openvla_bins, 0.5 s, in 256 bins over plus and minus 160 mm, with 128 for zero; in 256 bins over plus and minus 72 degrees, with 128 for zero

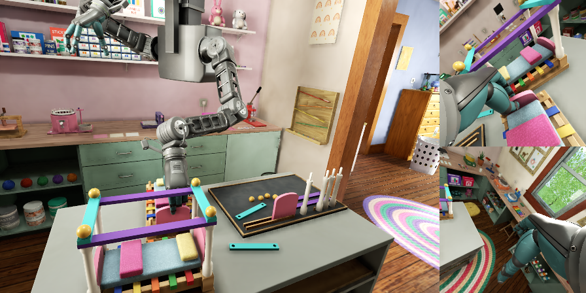R -447 -329 803, -6 94 34, -56 24 -79, 96, tips 15 -12 123, 21 106 124, 4 106 125, -13 107 122. L -132 174 661, -6 94 35, -31 -35 88, 0, tips 16 -36 124, 16 -57 125, 6 -45 64, -10 -42 57. Base. Camera 507, 6 -94 -34

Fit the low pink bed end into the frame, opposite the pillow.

128 128 128 128 128 128 255 128 128 128 128 128 128 128 128 128 128 128 128 126 134 132 123 128 127 0 128 128 128 128 128 128 128 128 128 128 128 128 128 128 128
